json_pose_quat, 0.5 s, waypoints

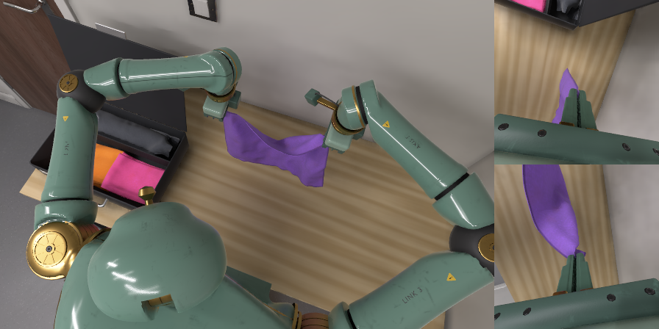R 517 -157 1146, 21 11 -97, 98 1 21, 3. L 511 121 1111, 17 9 -98, 98 3 17, 2. Base. Camera 76 -100 1838, 39 13 -91, 36 -93 2
{"right": {"position": [0.517, -0.157, 1.146], "rotation": [0.036, 0.695, 0.709, 0.112], "gripper": 0.003}, "left": {"position": [0.511, 0.121, 1.111], "rotation": [0.032, 0.690, 0.717, 0.090], "gripper": 0.002}, "base": [0.000, 0.000, 0.000]}

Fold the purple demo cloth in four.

{"right": {"position": [0.515, -0.174, 1.126], "rotation": [0.037, 0.707, 0.700, 0.094], "gripper": 0.000}, "left": {"position": [0.513, 0.122, 1.120], "rotation": [-0.008, 0.710, 0.691, 0.135], "gripper": 0.000}}
